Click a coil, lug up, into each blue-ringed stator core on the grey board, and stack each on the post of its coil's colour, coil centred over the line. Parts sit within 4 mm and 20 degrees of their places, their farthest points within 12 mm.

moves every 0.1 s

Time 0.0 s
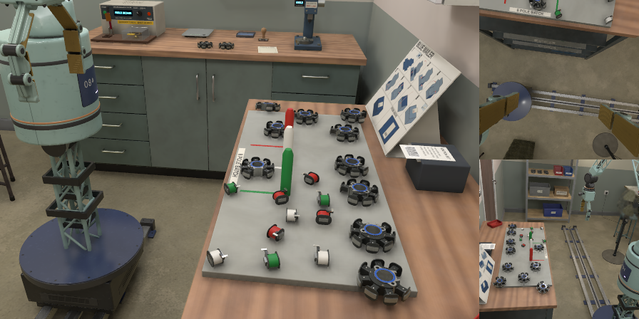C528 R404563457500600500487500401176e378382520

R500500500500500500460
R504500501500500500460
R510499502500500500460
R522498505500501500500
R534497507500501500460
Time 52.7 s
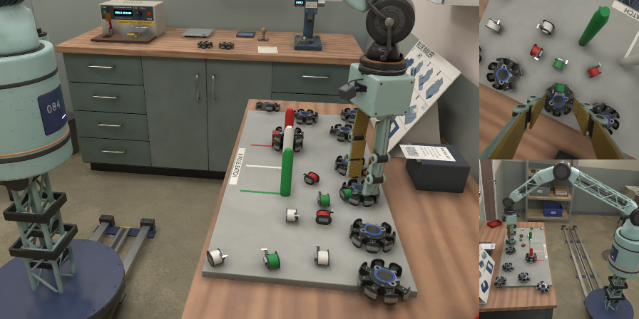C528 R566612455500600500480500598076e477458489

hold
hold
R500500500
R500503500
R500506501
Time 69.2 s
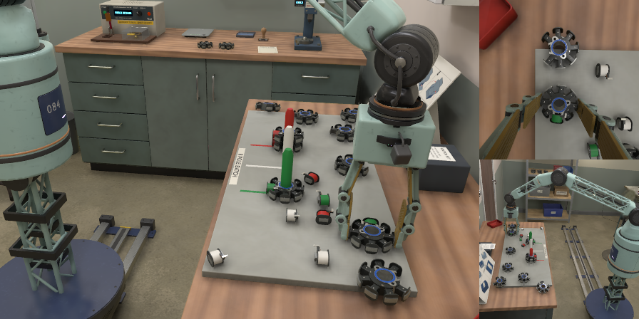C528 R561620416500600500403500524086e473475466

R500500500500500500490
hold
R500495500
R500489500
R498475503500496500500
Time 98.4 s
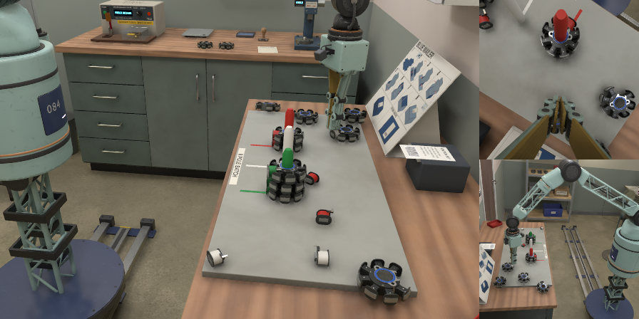C528 R567613535499600500471500596000e482446538

R509503503
R504506501
R502509500
R502510501
R502511502
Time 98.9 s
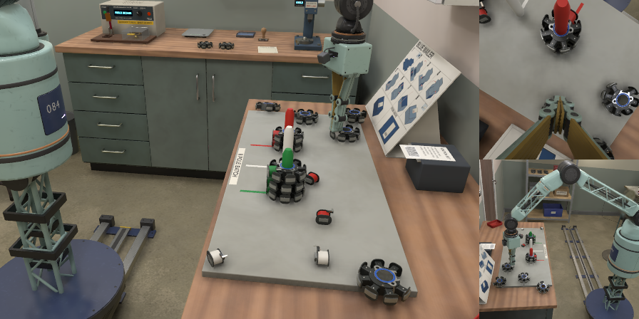C528 R569615536500600500471500596000e483449539

R502516502
R502517502
R503518502
R502512501
R500502500
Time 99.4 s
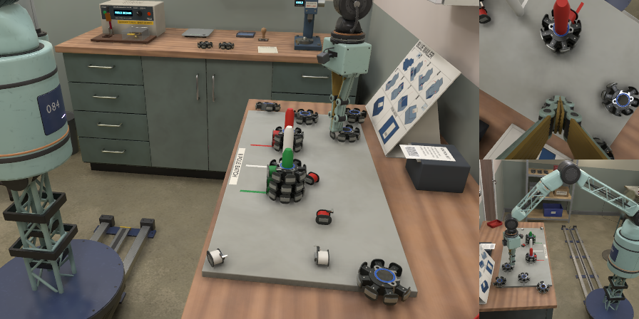C528 R569615536500600500471500596000e483449539

R500495500
R502491500
R504490501500499500540
R504495501500495500540
R505498501500489500540
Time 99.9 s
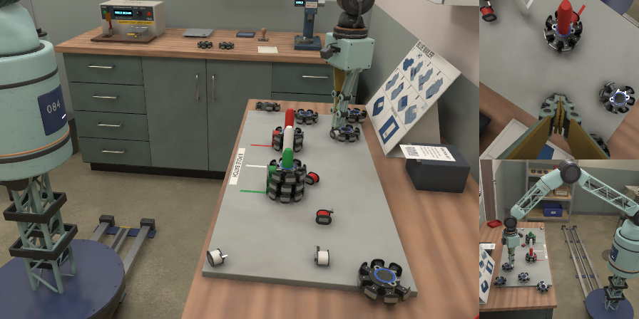C528 R570612536500600500466500594001e483448539

R506498502500481500540
R508498503500473500540
R510500503500467500540
R512501503500467500540
R510503503501471500540
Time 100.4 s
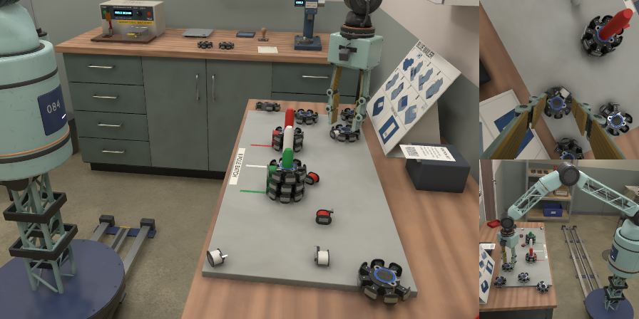C528 R575611538499600500423500564071e484451540

R507502502501478499535
R505502501500485499500
R503501501500492499500
hold
hold
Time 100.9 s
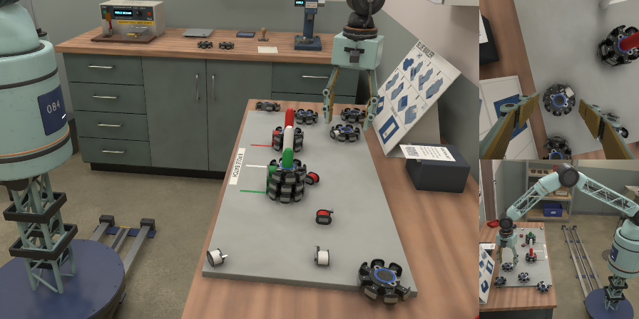C528 R577612538500600500412500547098e485453540

hold
hold
R500504500500501500500
R500509500
R500516500500501500500
R500518500
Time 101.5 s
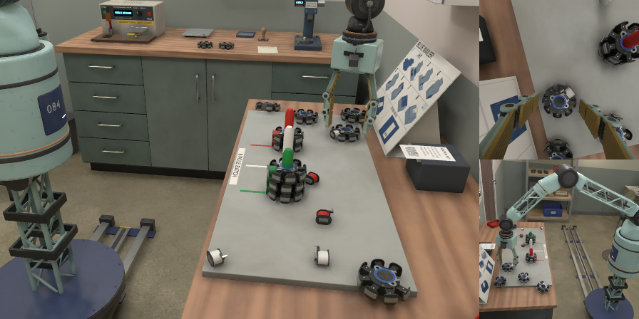C528 R577615538500600500412500548098e486455540

R500514500
R500508500500500500460
R499503500500500500460
R500502500500500500460
R500500500500500500460
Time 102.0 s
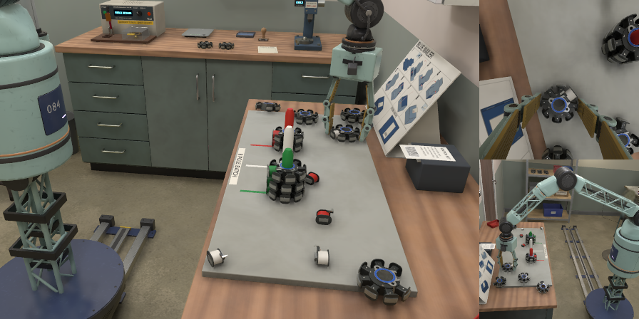C528 R577620538500600500413500548087e487458540

R500499500500500500490
R500499500500500500490
R500498500500500500490
R500493500
R499485499
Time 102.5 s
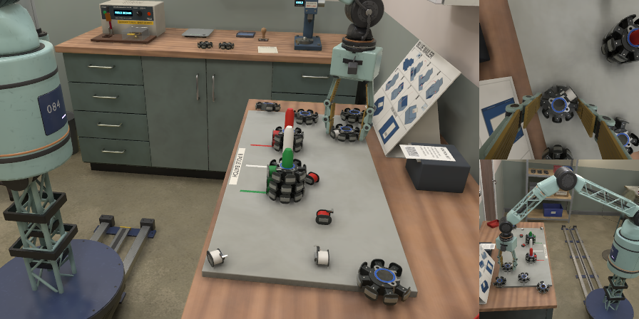C528 R577619538500600500413500548086e487458540

R495470495500501500500
R490458489500503500500
R480450479500505500500
R471450470500507501500
R462456462500509502500
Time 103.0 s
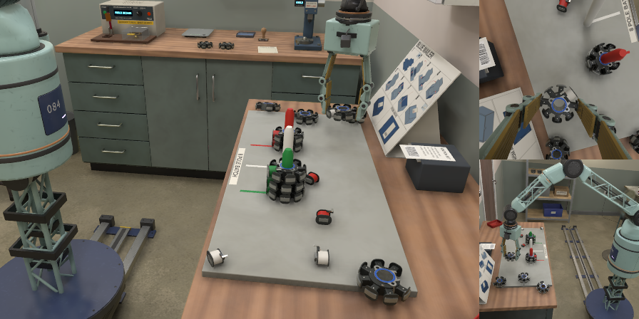C528 R569598530502600500416502554086e477437535

R457463456500510503500
R454477453500511503500
R453487452500511503500
R453495451500511502500
R453499452500511502500
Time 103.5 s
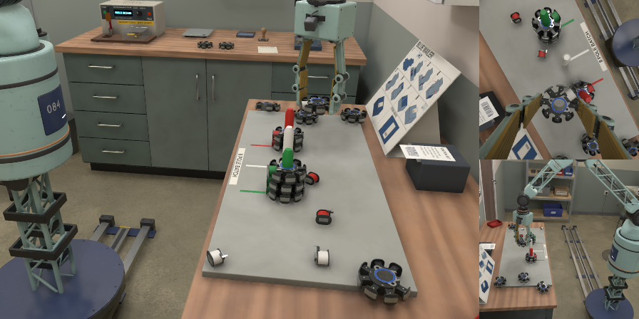C528 R545587506502600501428501570086e462418520

R457501457499510502500
R464503464499509503500
R475505475499506503500
R485506484499503502500
R494504493
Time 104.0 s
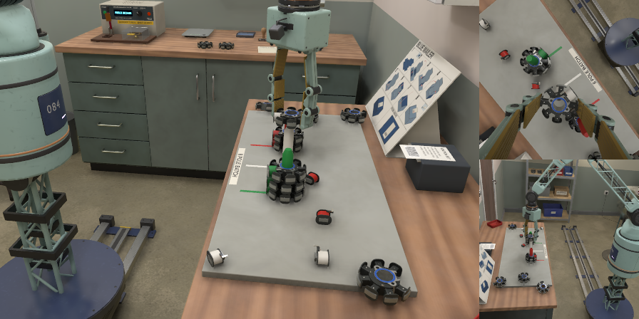C528 R528589489501600501438500579086e455413509

R498501498499501501500
hold
hold
R500504500
R500511500500501500500
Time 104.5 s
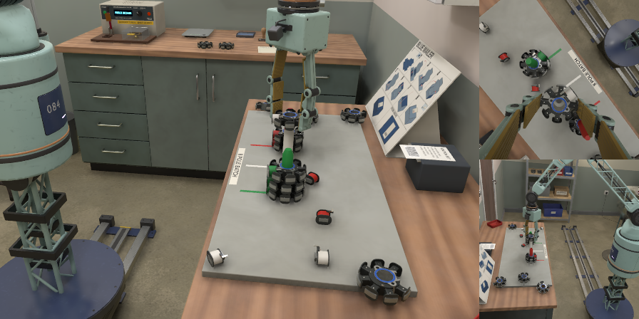C528 R528589489500600500439500579086e456414509

R501521500
R500529500
R501534500
R500536500
R500537500
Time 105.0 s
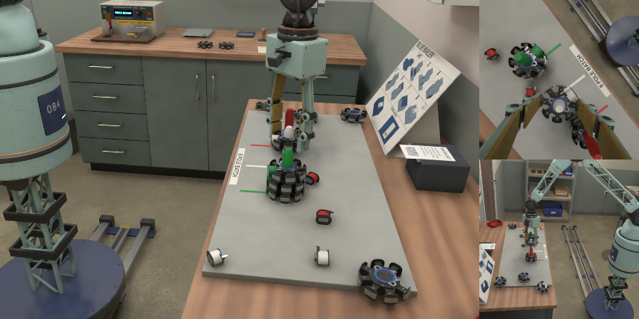C528 R528605489499600500440499580086e463424507

R499535500
R500528500
R500521500
R500513500
R500507500500500499510
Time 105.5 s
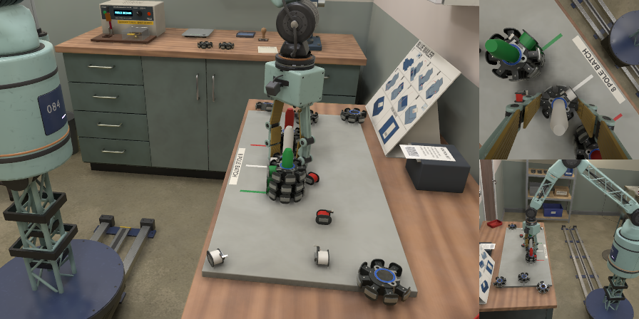C528 R528620489500600500440500580086e470434505

R500502500500500500509
hold
hold
hold
hold
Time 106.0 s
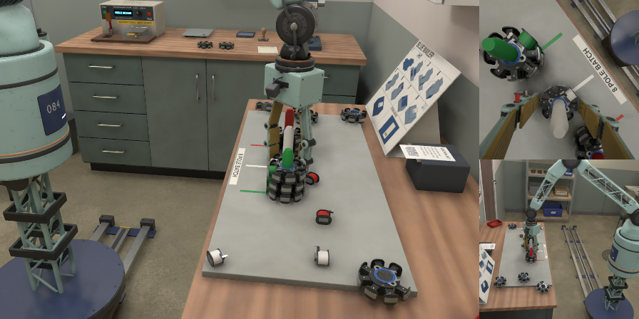C528 R528620489500600500440500580095e470434505

R500499500
R500495500
R500488500
R500478500
R500468500
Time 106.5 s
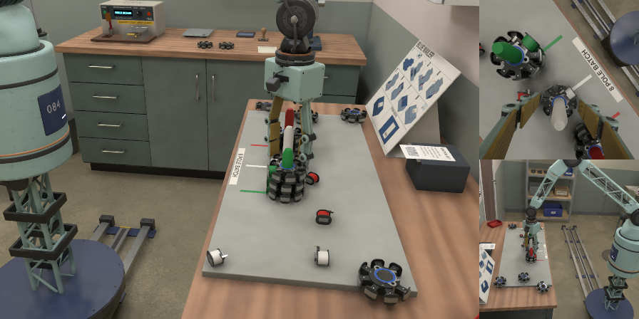C528 R528615489500600500440500580095e467430506

R499461500
R500458500
R500458500
R502462498
R509470493500498501500
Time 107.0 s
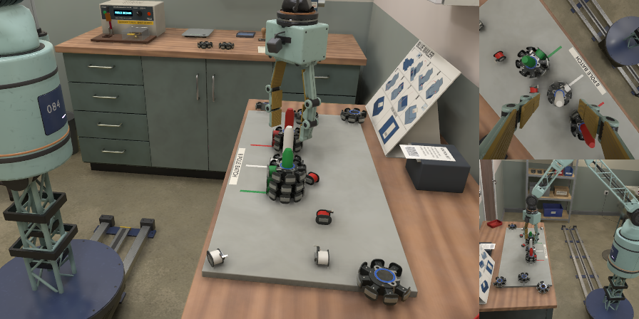C528 R528593489501600500440501580095e457416509

R517480486500495501500
R527492478500492501500
R532500472500491500500
R530510474500492500500
R522519481500494499500
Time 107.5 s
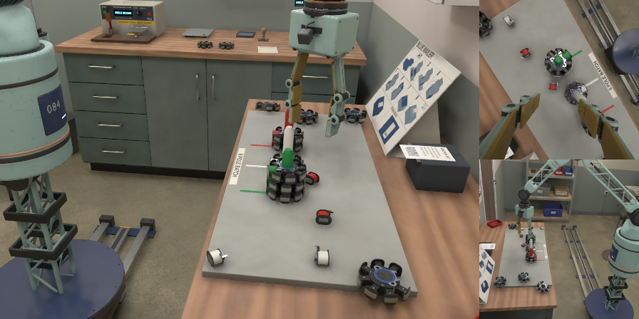C528 R541589477499600500430499571095e461422503

R513530489
R506539495
R502541499
R501537501499499499460
R500527501499499499460
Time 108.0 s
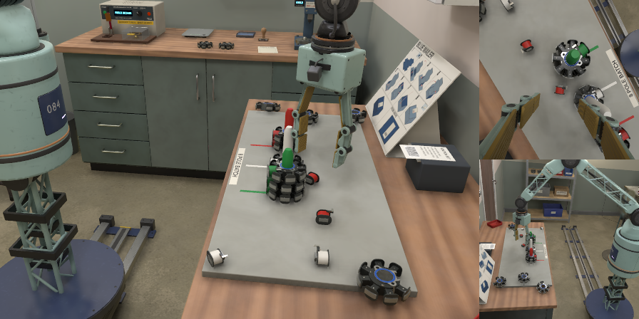C528 R544607474499600501428499569095e469436499

R500516501499500499460
R499506500
R499501500500500499460
R500501500500500500468
hold
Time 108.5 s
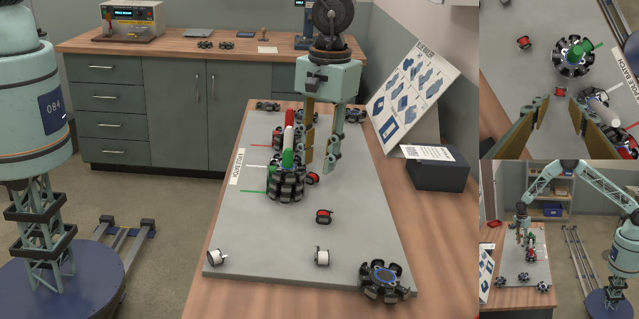C528 R544612474500600500428500569042e470438499

hold
hold
hold
hold
R500504500
R500509500
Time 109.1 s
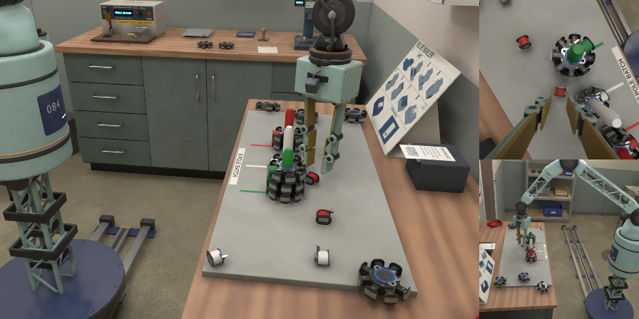C528 R544613475500600500428500569039e471439499

R500515500500499500500
R500517500
R501514500
R501508500500500499461
R500503500
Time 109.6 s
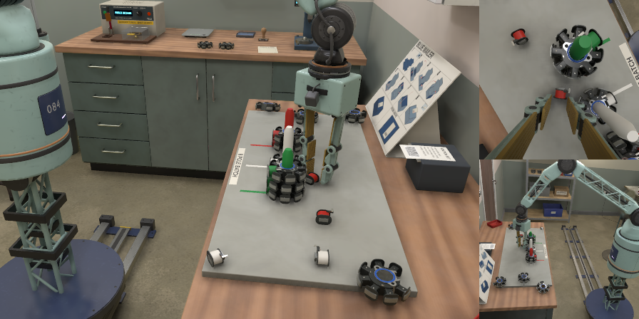C528 R545619475500600500427500568034e473444498

hold
hold
hold
hold
R500500501
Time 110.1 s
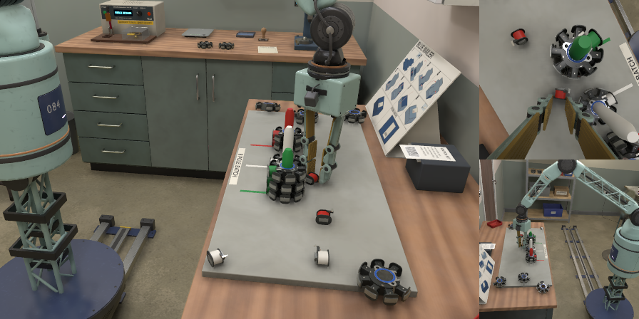C528 R545619475500600500427500569030e473443498

R501494502500499500500
R502486505500497500500
R507475515501490500500
R513468527501481500500
R518472542501471501500
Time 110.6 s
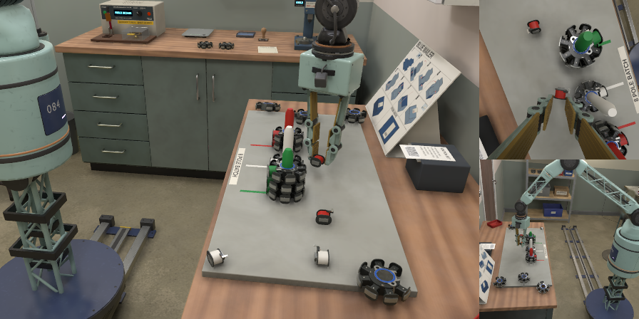C528 R548608483501600501415500552030e471437503

R521482553501463500500
R519493560502457499500
R514498562502455499500
R508500561503455498500
R502500560503454498500
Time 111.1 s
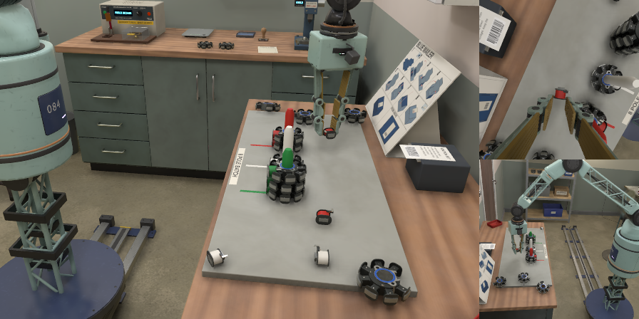C528 R556605515500600503403501474030e474436522

R496500557504455497500
R491500555503456497500
R486500553503456497500
R482499552503456498500
R477500550503457498500
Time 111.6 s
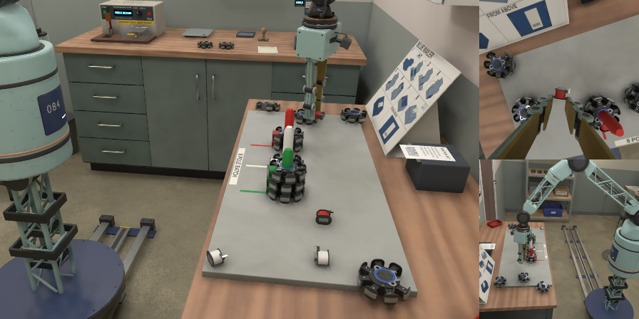C528 R550605544502600507454507411030e473431539

R474501549502458497500
R473505545502461497500
R472511540502465498500
R477517530502473499500
R484515519502482499500
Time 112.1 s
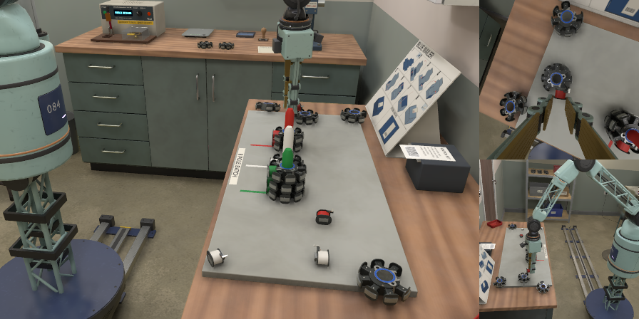C528 R537610565502600509515509402030e470427552

R491509510502491500500
hold
R500501500
R501500499500500500500
hold
